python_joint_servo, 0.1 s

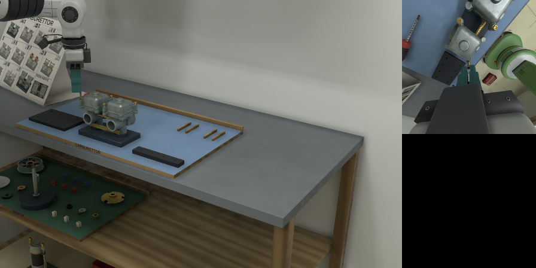R joints -82 80 102 135 -74 -89 -8, 586 72 161, 0 0 -100, -72 -69 0, 8. Torso joints 534. Base. Camera -581 -1080 705, 78 48 -39, 53 -85 2
arm.servo_j([-1.429, 1.393, 1.777, 2.358, -1.298, -1.556, -0.147])
arm.gripper.move(0.008)
torso.move(0.534)
base.move(0.000, 0.000, 0.000)

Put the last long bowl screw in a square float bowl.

arm.servo_j([-1.430, 1.385, 1.790, 2.353, -1.283, -1.551, -0.143])
arm.gripper.move(0.000)
